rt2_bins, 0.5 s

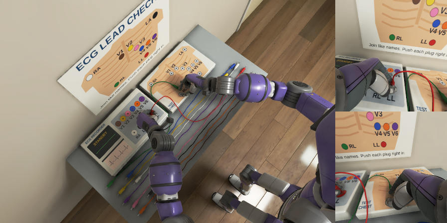R 616 -94 62, 21 53 -82, 93 -38 0, 6, tips 15 32 125, 16 62 126, 6 44 74, -10 40 66. L 652 75 75, 23 -58 -78, -93 -37 0, 0, tips 16 -36 124, 16 -57 126, 7 -44 66, -10 -41 58. Base. Camera 401 243 1054, 20 -21 -96, -75 -66 -1

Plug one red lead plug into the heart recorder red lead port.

0 128 128 128 128 128 128 238 128 128 128 128 128 128 128 128 128 128 128 128 127 129 119 128 128 128 255 130 118 122 131 137 121 128 127 126 128 127 127 128 128 128
